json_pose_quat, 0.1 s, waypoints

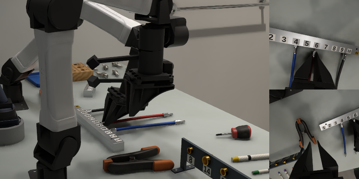R 267 -210 919, -2 0 -100, 8 100 0, 21. L 268 -24 822, -29 7 -96, -13 99 11, 10. Camera -97 -1124 1278, 36 88 -30, 93 -37 2
{"right": {"position": [0.267, -0.210, 0.919], "rotation": [0.009, -0.040, -0.999, 0.000], "gripper": 0.021}, "left": {"position": [0.268, -0.024, 0.822], "rotation": [0.141, 0.072, -0.986, -0.048], "gripper": 0.010}}

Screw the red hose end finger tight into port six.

{"right": {"position": [0.266, -0.210, 0.920], "rotation": [0.013, -0.033, -0.999, 0.000]}, "left": {"position": [0.268, -0.020, 0.822], "rotation": [0.125, 0.039, -0.975, 0.182], "gripper": 0.001}}
